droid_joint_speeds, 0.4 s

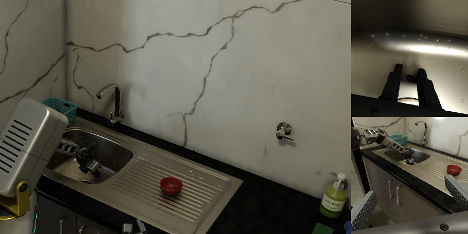R joints 42 29 -8 121 -68 83 -40, 348 -67 1080, -8 97 -22, 96 14 26, 110. L joints 12 84 -53 54 -70 24 2, 324 749 681, 38 33 -86, 64 -77 0, 25. Torso joints 314. Camera 223 -1062 2021, 21 85 -48, 98 -19 10

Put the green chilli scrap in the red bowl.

[0.00, 0.00, 0.00, 0.00, 0.00, 0.00, 0.00, 0.00, -0.03, 0.04, -0.02, 0.06, 0.01, -0.03, 0.04, 0.78, 0.000]
